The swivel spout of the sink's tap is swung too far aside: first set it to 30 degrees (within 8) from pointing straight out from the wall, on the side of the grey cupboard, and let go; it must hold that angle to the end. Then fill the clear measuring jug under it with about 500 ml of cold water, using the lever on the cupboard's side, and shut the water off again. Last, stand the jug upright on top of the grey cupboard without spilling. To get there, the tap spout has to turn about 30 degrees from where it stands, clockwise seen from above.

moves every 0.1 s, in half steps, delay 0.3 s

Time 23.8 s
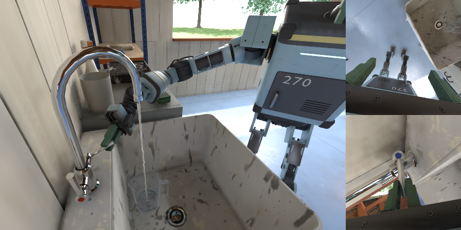C531 R453588344478533408530592526013e514557453 L609501352499600500411499546110e680469333

hold
hold
hold
hold
hold
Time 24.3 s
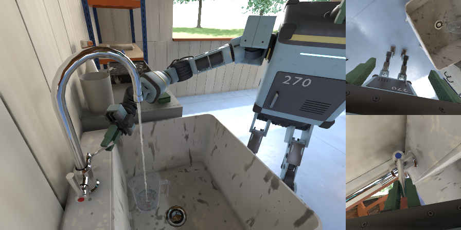C531 R453588344478533408530592526013e514557453 L609501352499600500411499546110e680469333

hold
hold
hold
hold
hold
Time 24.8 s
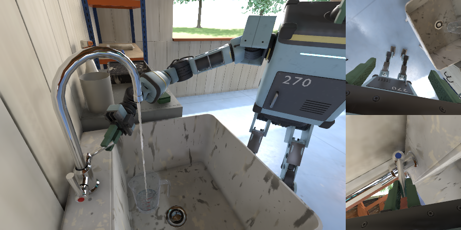C531 R453588344478533408530592526013e514557452 L609501352499600500411499546110e680469333

hold
hold
hold
hold
hold
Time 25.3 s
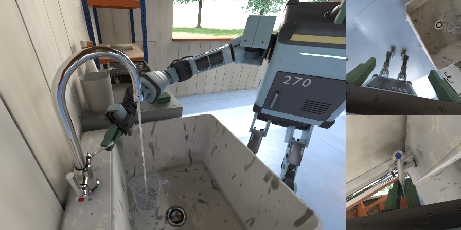C531 R453588344478533408530592526013e514557452 L609501352499600500411499546110e680469333

hold
hold
hold
hold
hold
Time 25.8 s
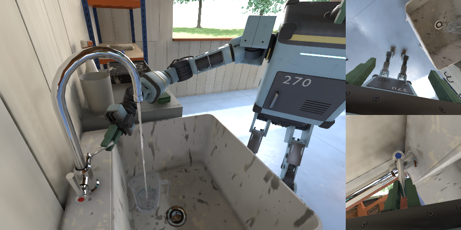C531 R453588344478533408530592526013e514557452 L609501352499600500411499546110e680469333

hold
hold
hold
hold
hold
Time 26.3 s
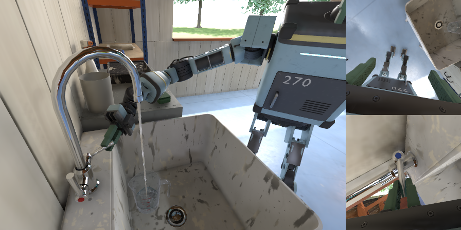C531 R453588344478533408529592526013e514557453 L609501352499600500411499546110e680469333

hold
hold
hold
hold
hold
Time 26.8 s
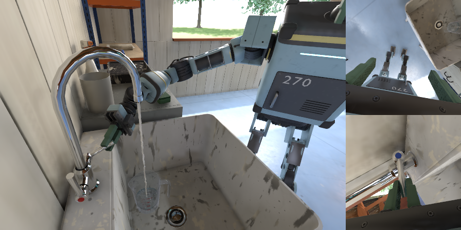C531 R453588344478533408529592526013e514557453 L609501352499600500411499546110e680469333

hold
hold
hold
hold
hold
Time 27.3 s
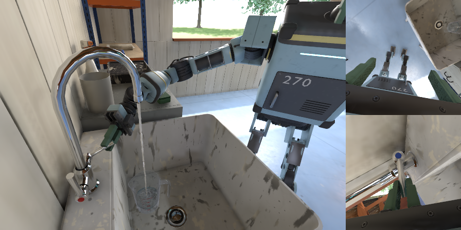C531 R453588344478533408529592526013e514557453 L609501352499600500411499546110e680469333

hold
hold
hold
hold
hold
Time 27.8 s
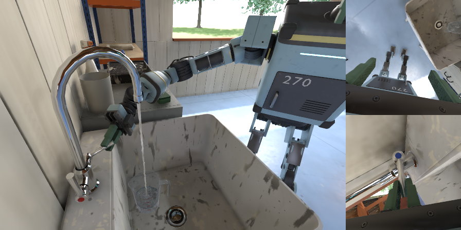C531 R453588344478533408529592526013e514557453 L609501352499600500411499546110e680469333

hold
hold
hold
hold
hold
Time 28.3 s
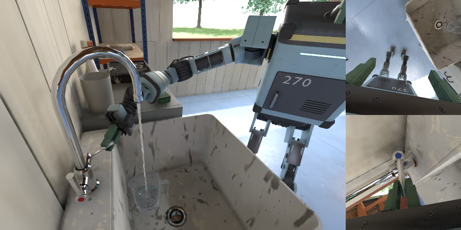C531 R453588344478533408529592526013e514557453 L609501352499600500411499546110e680469333

hold
hold
hold
R494494499497504494500
R494490499495508485500
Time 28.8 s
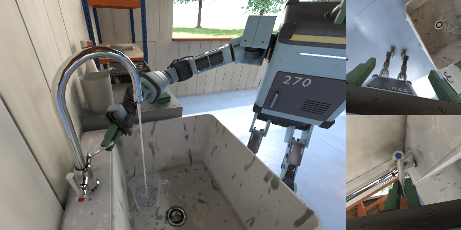C531 R453588344478533408529592526013e514557453 L609501352499600500411499546110e680469333

R489486498495510474500
R488484497493512465500
R488482497492514463500
R486484496491516460500
R486484496491516460500
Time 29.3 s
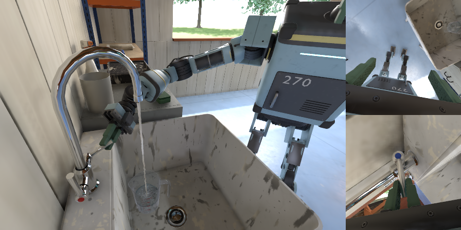C531 R452586343479534408545587522013e513555452 L609501352499600500411499546110e680469333

R486486496493514461500e493482489
R484486495493514461500e494478490
R485486494493514461500e496486486
R485488494492516463500e496490486
R485488494494514464500
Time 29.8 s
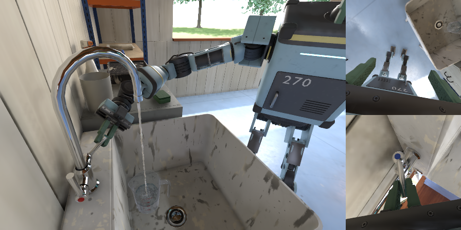C531 R449582343480536409576564509013e511550449 L609501352499600500411499546110e680469333

R483490493494514464500
R483490493494514464500
R483492493494514464500
R482492492494514464500
R482494492494514466500
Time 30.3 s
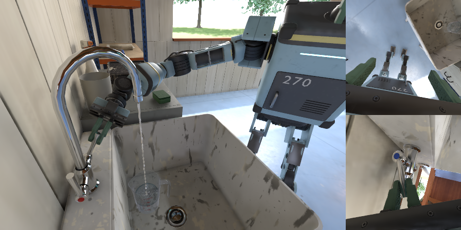C531 R446580342481538410592540497013e511548445 L609501352499600500411499546110e680469333

R482494492493514468500
R482494492493512468500
R480496491493512468500
R480496491495512469500
R480498491496512472500
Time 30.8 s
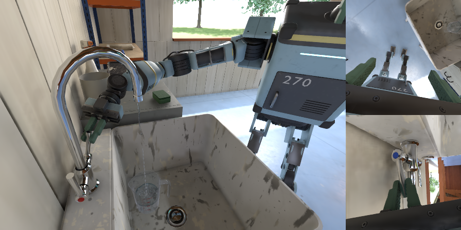C531 R442579340482540410598511486013e511546438 L609501352499600500411499546110e680469333

R483498490495510476500
R486498492494510483521
R486498492495508488500
hold
hold
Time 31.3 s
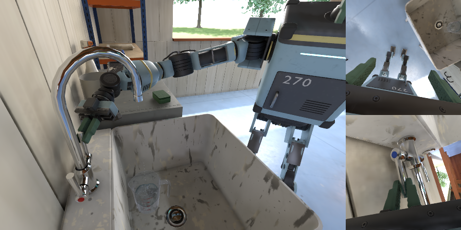C531 R438578339483541411597490477023e512545430 L609501352499600500411499546110e680469333

hold
hold
hold
hold
hold
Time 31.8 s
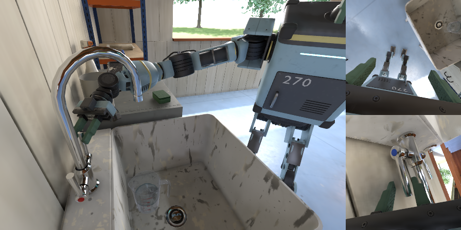C531 R438578338483541411596487476034e512544427 L608501352499600500411499546110e680469333

hold
hold
R503496511499500502503
R509492524501498505507
R520486544503494511500
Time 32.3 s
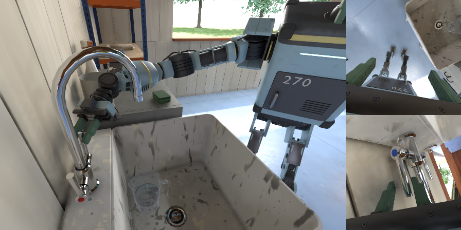C531 R438578338483541411596487476034e512544427 L608501352499600500411499546110e680469333

R535484558504490514500e489484609
R557494569506484513500
R578508569512478512504
R583524556516468516500
R578534541520462521500
